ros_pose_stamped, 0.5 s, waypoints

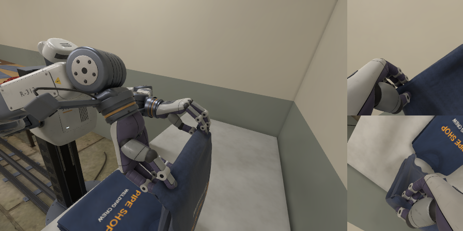R 785 -278 399, 95 0 -32, -32 -1 -95, 5, tips 20 40 123, 21 61 125, 4 60 124, -13 58 122, -28 58 109. L 783 -85 399, 82 0 -58, -58 -1 -82, 5, tips 13 -42 122, 22 -61 125, 4 -62 125, -13 -57 122, -28 -57 110. Base. Camera 857 -455 615, -35 83 -42, 90 42 8
right_pose: {position: {x: 0.7850, y: -0.2781, z: 0.3993}, orientation: {x: -0.577, y: 0.571, z: -0.414, w: 0.412}}
right_gripper: {position: 0.0051}
right_thumb: {thumb_x: 0.0196, thumb_y: 0.0401, thumb_z: 0.1230}
right_index: {index_x: 0.0210, index_y: 0.0608, index_z: 0.1251}
right_middle: {middle_x: 0.0040, middle_y: 0.0596, middle_z: 0.1239}
right_ring: {ring_x: -0.0127, ring_y: 0.0576, ring_z: 0.1221}
right_little: {little_x: -0.0280, little_y: 0.0581, little_z: 0.1089}
left_pose: {position: {x: 0.7834, y: -0.0848, z: 0.3992}, orientation: {x: -0.631, y: 0.625, z: -0.326, w: 0.326}}
left_gripper: {position: 0.0047}
left_thumb: {thumb_x: 0.0126, thumb_y: -0.0418, thumb_z: 0.1218}
left_index: {index_x: 0.0218, index_y: -0.0612, index_z: 0.1255}
left_middle: {middle_x: 0.0042, middle_y: -0.0618, middle_z: 0.1250}
left_ring: {ring_x: -0.0125, ring_y: -0.0573, ring_z: 0.1218}
left_little: {little_x: -0.0279, little_y: -0.0575, little_z: 0.1096}
base: {forward: 0.0000, left: 0.0000, turn_left: 0.000}

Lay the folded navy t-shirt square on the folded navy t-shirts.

right_pose: {position: {x: 0.6270, y: -0.2789, z: 0.2773}, orientation: {x: -0.606, y: 0.603, z: -0.366, w: 0.368}}
right_gripper: {position: 0.0000}
right_thumb: {thumb_x: 0.0180, thumb_y: 0.0625, thumb_z: 0.1128}
right_index: {index_x: 0.0204, index_y: 0.0463, index_z: 0.1199}
right_middle: {middle_x: 0.0046, middle_y: 0.0554, middle_z: 0.1227}
right_ring: {ring_x: -0.0123, ring_y: 0.0565, ring_z: 0.1216}
left_pose: {position: {x: 0.6272, y: -0.0828, z: 0.2770}, orientation: {x: -0.642, y: 0.640, z: -0.297, w: 0.300}}
left_gripper: {position: 0.0004}
left_thumb: {thumb_x: 0.0182, thumb_y: -0.0624, thumb_z: 0.1124}
left_index: {index_x: 0.0202, index_y: -0.0462, index_z: 0.1197}
left_middle: {middle_x: 0.0046, middle_y: -0.0540, middle_z: 0.1216}
left_ring: {ring_x: -0.0123, ring_y: -0.0555, ring_z: 0.1212}
left_little: {little_x: -0.0279, little_y: -0.0574, little_z: 0.1096}
base: {forward: 0.0001, left: 0.0000, turn_left: 0.000}
